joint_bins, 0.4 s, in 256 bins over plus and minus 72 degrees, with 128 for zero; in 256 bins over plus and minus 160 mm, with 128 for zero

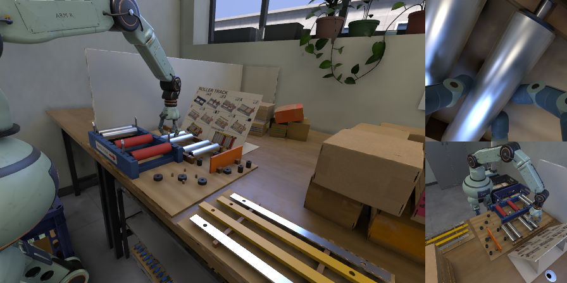R joints -17 60 68 -3 46 -70, 579 190 786, -1 0 -100, 1 100 0, 36, tips 0 -34 146, 17 14 143, -17 14 143. Torso joints 292. Base. Camera 15 -581 1108, 71 62 -34, 67 -74 6

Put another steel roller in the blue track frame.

128 125 130 128 129 128 37 128 128 128 128 128 128 128 128 128 128 128 128 128
